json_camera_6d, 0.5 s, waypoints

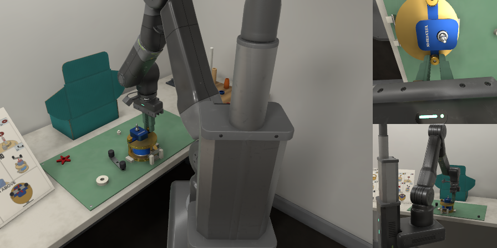R -142 13 1140, -2 85 53, -77 -34 53, 16. Base. Camera 703, 2 -85 -53
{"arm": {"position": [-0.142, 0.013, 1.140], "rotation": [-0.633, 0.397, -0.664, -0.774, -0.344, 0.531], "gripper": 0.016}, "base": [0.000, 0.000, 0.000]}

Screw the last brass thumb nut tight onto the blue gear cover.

{"arm": {"position": [-0.142, 0.013, 1.140], "rotation": [-0.971, -0.140, 0.193, 0.238, -0.508, 0.828], "gripper": 0.007}, "base": [0.000, 0.000, 0.000]}
